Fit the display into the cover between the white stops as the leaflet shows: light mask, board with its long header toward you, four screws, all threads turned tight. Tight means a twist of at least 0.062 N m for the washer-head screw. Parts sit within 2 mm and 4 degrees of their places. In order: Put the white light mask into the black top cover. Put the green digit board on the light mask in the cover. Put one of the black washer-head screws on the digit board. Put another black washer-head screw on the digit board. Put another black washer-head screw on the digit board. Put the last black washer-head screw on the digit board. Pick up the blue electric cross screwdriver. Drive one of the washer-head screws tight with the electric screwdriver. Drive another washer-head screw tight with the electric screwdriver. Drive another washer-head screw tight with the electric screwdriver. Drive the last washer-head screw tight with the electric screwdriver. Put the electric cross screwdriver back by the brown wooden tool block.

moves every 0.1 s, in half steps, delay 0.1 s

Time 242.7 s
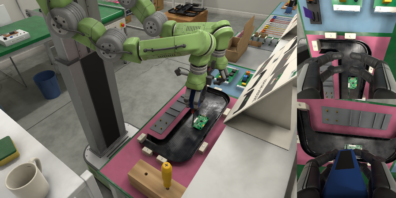C540 R541643407500600500549500587035t519474646i518524646m482527646r482476646e465583422 L573656458500600500580500440012t518514631i518486631m482486630r482514630e504593494

R497478500
R497478500e504484499 Le503500497
R497470500
R496462498
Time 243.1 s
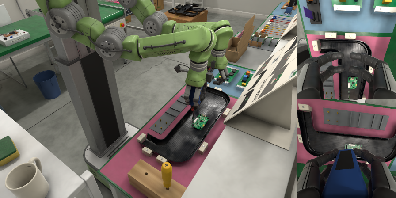C540 R541638407500600500549500587035t519474646i518524646m482527646r482476646e465581422 L573655458500600500580500440012t518514631i518486631m482486630r482514630e504593494

R491458490
R484454479
R472454466500502500500
R461458451500504500500
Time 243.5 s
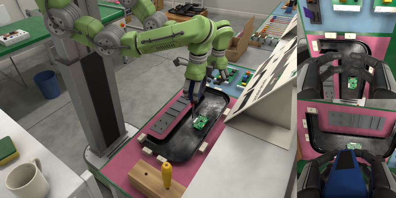C540 R538629403500600500550500587035t519474646i518524646m482527646r482476646e463579420 L573655458500600500580500440012t518514631i518486631m482486630r482514630e504593494

R452464438501504501500
R444474429501504501500
R437486419499504501500
R434494412499506501500
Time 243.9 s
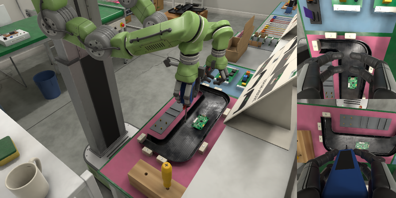C540 R527624389501600500552500585035t519474646i518524646m482527646r482476646e456579416 L573655458500600500580500440012t518514631i518486631m482486630r482514630e504593494

R431496409500506503500
R427498407501506501500
R428498406500506500500
R430498407499506501500
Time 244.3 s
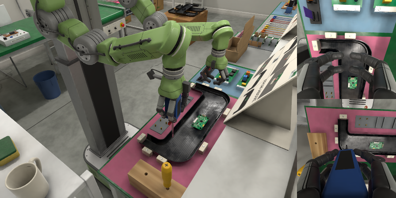C540 R512624369501600501556499583035t519474646i518524646m482526646r482476646e449579410 L573655458500600500580500440012t518514631i518486631m482486630r482514630e504593494

R432498413499506501500
R436498418499504501500
R443496425499504501500
R448496434499504501500e489488473 Le503502497
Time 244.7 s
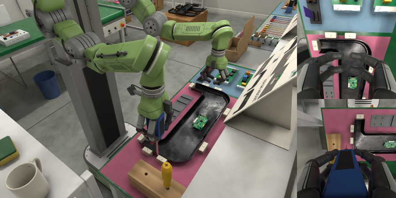C540 R499624350500600501559499581035t519474646i518524646m482526646r482476646e445578403 L573655458500600500580500440012t518514631i518486631m482486630r482514630e504593494

R457498447499504501500e493490477
R468496459e495494480
R480498475e499498487
R488502489e497500494
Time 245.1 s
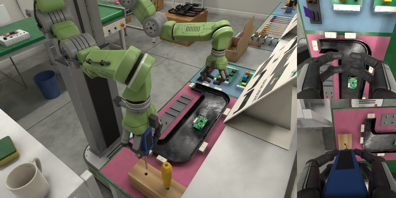C540 R492624341500600500560500580035t519474646i518524646m482526646r482476646e443577399 L573655458500600500580500440012t518514631i518486631m482486630r482514630e504594494

R496504498e499500499
R499502501
hold
R497498503499502499500
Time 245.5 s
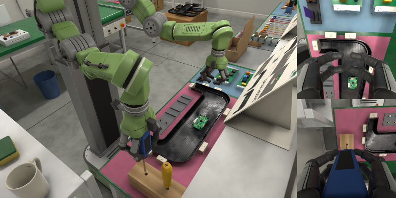C540 R491625340500600500560500580035t519474646i518524646m482526646r482476646e443577399 L573655458500600500580500440012t518514631i518486631m482486630r482514630e504594494

hold
R499496501500500500500
hold
hold
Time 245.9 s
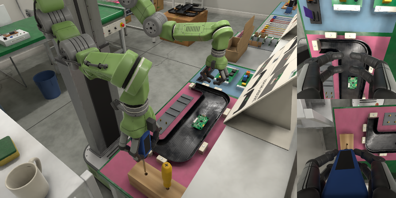C540 R491625340500600500561500580035t519474646i518524646m482526646r482476646e443577399 L573655458500600500580500440012t518514631i518486631m482486630r482514630e504594494

hold
hold
R498498504
R500498506
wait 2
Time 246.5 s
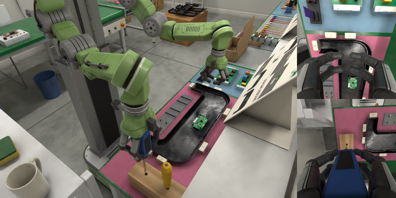C540 R492625341500600500561500580035t519474646i518524646m482526646r482476646e443577399 L573655458500600500580500440012t518514631i518486631m482486630r482514630e504594494

hold
R499504501
R498512504
R498522504
R499530501
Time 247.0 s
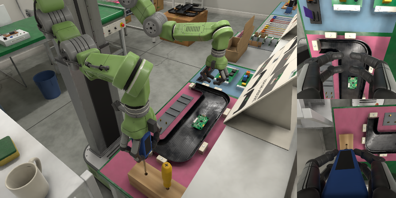C540 R492628341500600500561500580035t519474646i518524646m482526646r482476646e443579400 L573655458500600500580500440012t518514631i518486631m482486630r482514630e504594494

R499536501
R499538501
R500536503
R497534503
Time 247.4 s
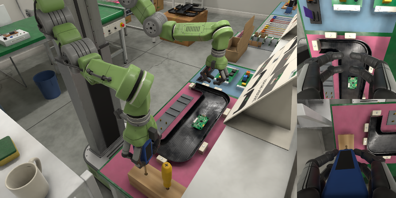C540 R492636341500600500561500580035t519474646i518524646m482526646r482476646e442582400 L573655458500600500580500440012t518514631i518486631m482486630r482514630e504594494

R497528503
R497522503
R500514503
R499508501
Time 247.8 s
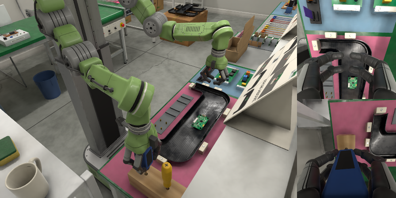C540 R492643341500600500561500580035t519474646i518524646m482526646r482476646e442584400 L573655458500600500580500440012t518514631i518486631m482486630r482514630e504594494

hold
R499500501
hold
hold
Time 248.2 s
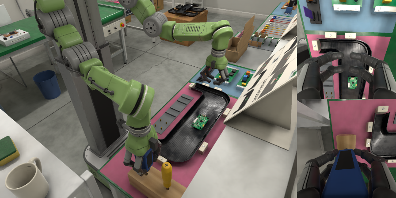C540 R492644341500600500561500580035t519474646i518524646m482526646r482476646e442585400 L573655458500600500580500440012t518514631i518486631m482486630r482514630e504594494

hold
Rt500514496i500482495m500479494r500518495
Rt500499500i500499500m500499500r500501500
Ri500501500m500501500r500499500
Rt500499500i500501500m500501500r500499500
